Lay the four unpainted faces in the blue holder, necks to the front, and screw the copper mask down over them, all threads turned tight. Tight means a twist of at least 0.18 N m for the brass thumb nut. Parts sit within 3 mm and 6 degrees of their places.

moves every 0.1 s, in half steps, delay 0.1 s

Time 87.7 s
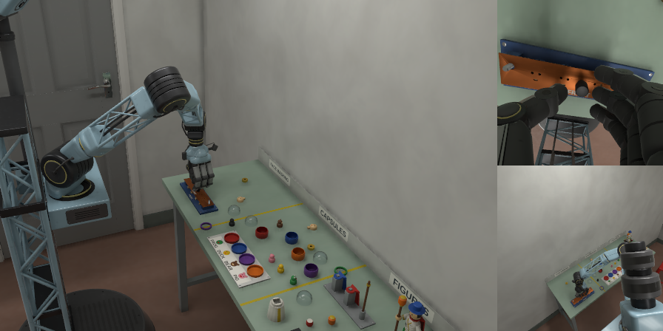C528 R458762706503600496557495418033t500471676i530527678m500527678r470527678e445629615

R537470522522476468500i500502500
R534484521523478465500t500499500m500501500
R531492521525480464500
R548494532516472469500e478474518
R576492552501458476500e512502530
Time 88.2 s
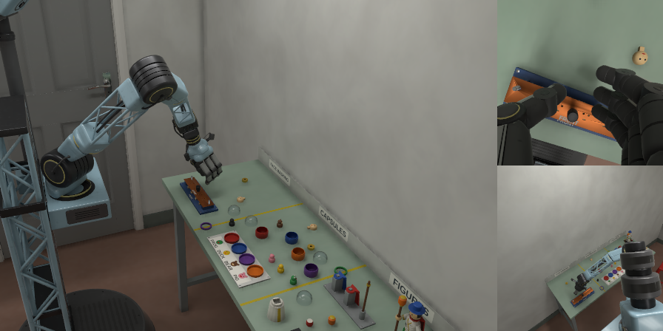C528 R468757713531593519571491430037t500469676i530529678m500529678r470529678e435620611

R601494569487448480500e541532536
R609500571484446482500e555550537
R594504562482452490500e554554535
R573506549481464500500e550554532
R557506540479472508500e549558531
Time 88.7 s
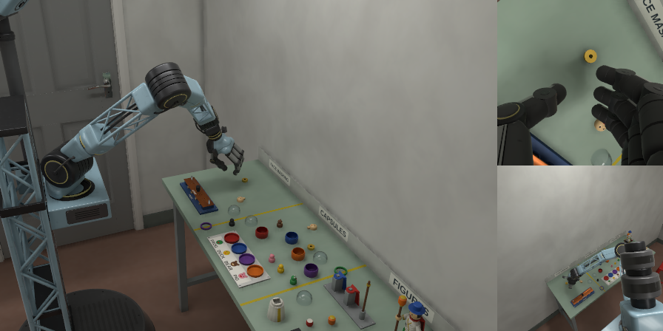C528 R493756730534592522592474470037t500469676i530529678m500529678r470529678e445628620

R549506533477476519500
R540508527473480528500
R534508524475484532500
R529510524478484530500
R524514520485486521500
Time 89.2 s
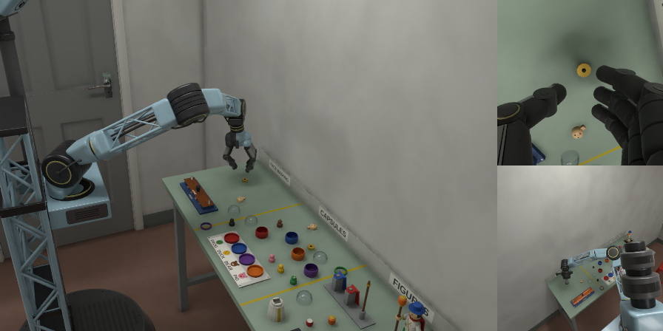C528 R504758737509599505599491493037t500469676i530529678m500529678r470529678e459646630

R519520516493490511500
R511514507498494504500
R506506501
hold
hold
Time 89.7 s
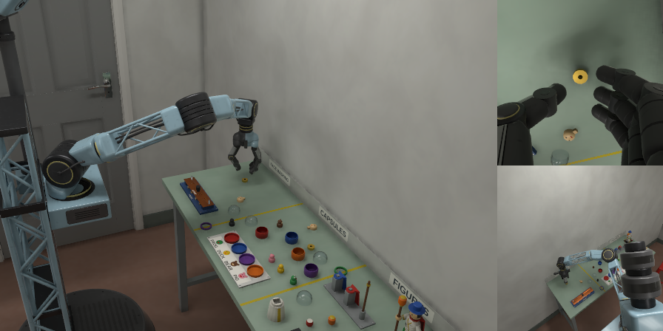C528 R507761740501600500600499500037t500469676i530529678m500529678r470529678e464657638

R500514500
R503530501
R503544501500502500500
R503548501
R502544499
